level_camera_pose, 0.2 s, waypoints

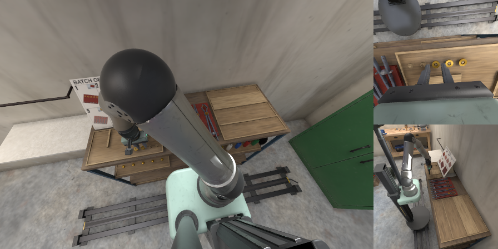R -247 637 262, 0 100 0, -98 0 -19, 28. Base. Camera 685, 0 85 53, 100 0 0
R438659316500600500402500481028 B500500500

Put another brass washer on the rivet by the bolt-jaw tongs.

R438662316500600500402500481028
